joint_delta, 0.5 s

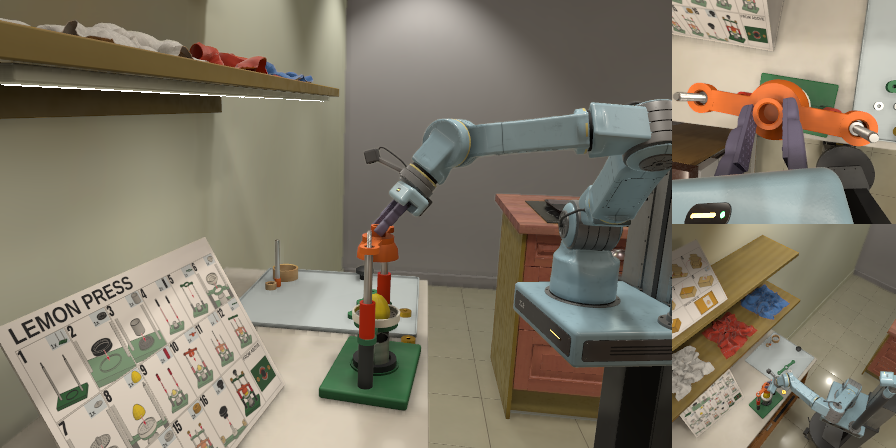R joints -80 56 -90 103 64 54 135, 597 252 286, 65 3 -76, 3 -100 -2, 26. Torso joints 596. Base. Camera 733 1178 495, -6 -97 -22, -100 6 1

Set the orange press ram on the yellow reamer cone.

R504515528526555471469490 B500500500
